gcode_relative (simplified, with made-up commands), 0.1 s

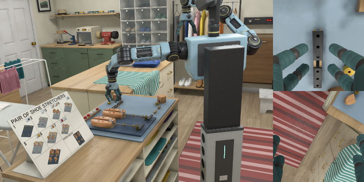R 469 62 1375, 0 0 -100, 0 100 0, 112, tips 19 -66 131, 19 66 131, -19 66 131, -19 -66 131. L 340 616 953, 0 0 -100, 47 88 0, 30, tips 19 23 132, 19 -23 131, -19 -23 131, -19 23 131. Base. Camera -1503 590 1605, 95 -7 -31, -9 -99 -5

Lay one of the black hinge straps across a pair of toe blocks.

T2 G91 G1 X0.1 Y0.2 Z-8.1 A0.0 B0.0 C0.0 S30.9
